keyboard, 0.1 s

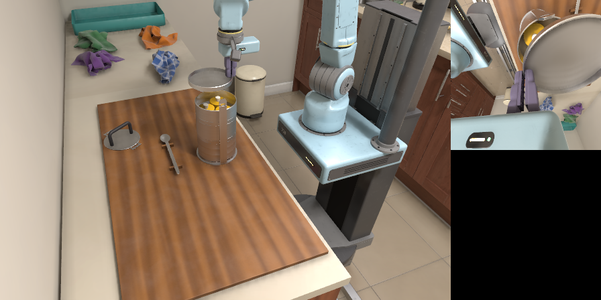R 11 414 868, -1 100 -1, -94 -1 -34, 3. Base. Camera 1544, 0 62 78, 100 0 0

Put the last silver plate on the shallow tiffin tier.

> d14 f3 w6 x3
